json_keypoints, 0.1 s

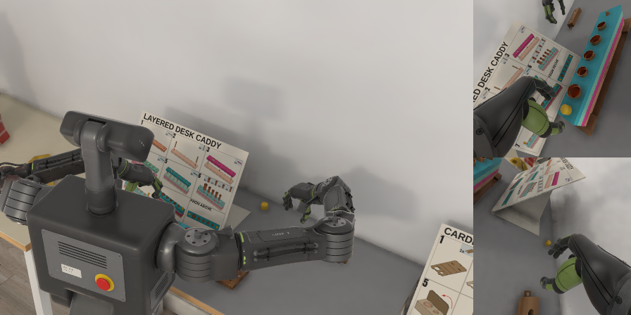R 577 -311 115, 17 11 -98, 50 85 18, 49, tips 15 15 125, 23 79 126, 7 78 126, -10 40 66, -21 39 59. L 422 127 137, 13 4 -99, -67 74 -6, 53, tips 15 -12 124, 23 -80 126, 7 -80 125, -10 -41 63, -21 -39 58. Base. Camera -853 -616 1300, 78 28 -57, 36 -93 4
{"right": {"points": [556.7, -323.7, 232.3, 560.1, -339.8, 108.6, 594.2, -281.6, 121.0], "thumb": [14.8, 15.1, 124.6], "index": [23.3, 78.8, 125.8], "middle": [6.6, 78.5, 125.5], "ring": [-10.0, 40.4, 66.1], "little": [-21.2, 39.5, 59.2]}, "left": {"points": [406.8, 122.2, 256.1, 397.6, 153.7, 135.1, 446.6, 100.2, 139.3], "thumb": [15.2, -12.1, 124.1], "index": [23.3, -79.6, 125.6], "middle": [6.5, -79.8, 125.0], "ring": [-9.9, -41.2, 63.0], "little": [-21.2, -38.9, 57.7]}, "base": [0.0, 0.0, 0.000]}

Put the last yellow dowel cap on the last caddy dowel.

{"right": {"points": [591.5, -281.6, 214.9, 596.8, -307.9, 93.0, 631.6, -249.8, 101.1], "thumb": [14.8, 15.4, 124.6], "index": [23.3, 78.6, 125.8], "middle": [6.6, 78.4, 125.5], "ring": [-10.1, 40.2, 65.5], "little": [-20.9, 39.5, 59.2]}, "left": {"points": [418.9, 152.4, 287.3, 410.7, 179.7, 165.5, 456.9, 126.7, 170.9], "thumb": [15.1, -14.3, 124.0], "index": [22.9, -79.9, 125.7], "middle": [6.6, -80.0, 125.0], "ring": [-9.9, -41.9, 64.5], "little": [-20.8, -39.1, 58.2]}, "base": [-0.2, -0.1, 0.000]}
